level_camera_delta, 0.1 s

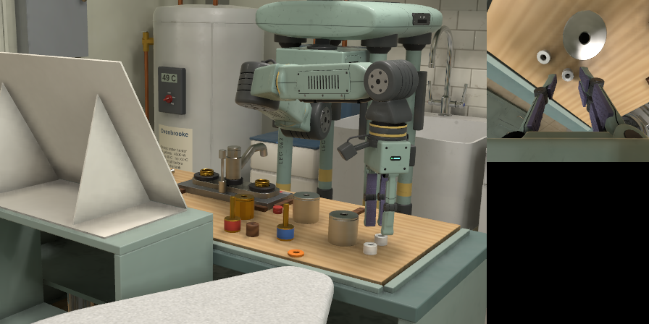R 250 356 1135, 0 100 0, -16 0 99, 39. Camera 412, 0 22 98, 100 -2 0

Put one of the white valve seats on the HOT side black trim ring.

R500514499
